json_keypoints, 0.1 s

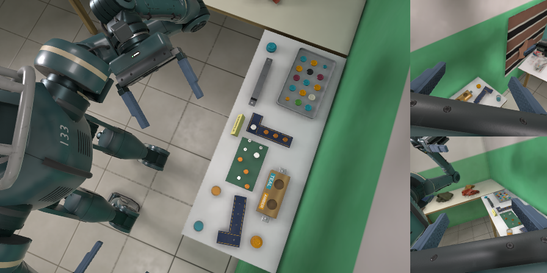R 337 -131 1172, 13 99 -8, 99 -13 -3, 110. L 323 183 1323, 77 -57 -29, -64 -67 -36, 110. Base. Camera 452 46 1847, -9 21 -97, 92 40 0
{"right": {"points": [322.1, -249.2, 1181.6, 273.0, -122.1, 1174.2, 401.8, -139.0, 1170.5]}, "left": {"points": [231.1, 251.7, 1357.6, 281.1, 138.9, 1299.2, 364.7, 226.7, 1346.1]}, "base": [0.0, 0.0, 0.000]}

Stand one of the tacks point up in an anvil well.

{"right": {"points": [321.4, -248.6, 1182.0, 272.4, -121.5, 1174.6, 401.2, -138.4, 1170.9]}, "left": {"points": [230.6, 252.6, 1357.7, 280.7, 139.9, 1299.4, 364.3, 227.6, 1346.3]}, "base": [3.9, -13.5, 0.016]}
